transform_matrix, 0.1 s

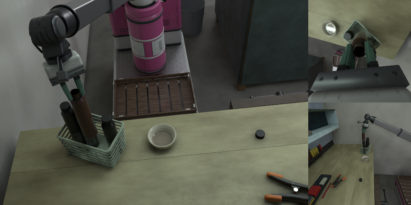R 1066 -188 337, 31 15 -94, 43 -90 0, 25. Camera 1716 48 1015, -65 -2 -76, 6 99 -8
matrix: 0.849 0.430 0.308 1.066 0.403 -0.903 0.151 -0.188 0.342 -0.004 -0.940 0.337; gripper: 0.025

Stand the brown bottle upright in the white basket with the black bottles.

matrix: 0.849 0.430 0.308 1.067 0.403 -0.903 0.151 -0.188 0.343 -0.004 -0.939 0.335; gripper: 0.017
